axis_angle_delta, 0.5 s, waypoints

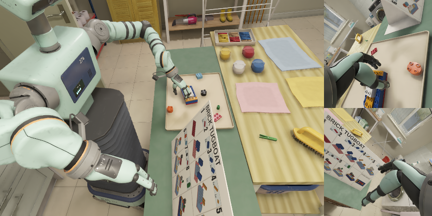R 429 -362 352, -1 0 -100, 100 0 -1, 81, tips 13 -10 103, 18 89 104, 3 90 105. L 442 197 70, 0 0 -100, -92 40 0, 47, tips 12 -9 105, 20 -69 106, 6 -70 105. Base. Camera 570 -483 748, -23 64 -74, 97 22 -11

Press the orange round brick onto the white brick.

right position: 0.0 0.0 0.0; rotation: -0.25 0.97 -0.03 0.1
left position: -4.4 -4.4 -0.9; rotation: -0.01 0.01 -1.00 32.3; thumb: 0.0 0.0 0.0; index: 0.0 0.0 0.0; middle: 0.0 0.0 0.0
base: 0.0 0.0 0.0
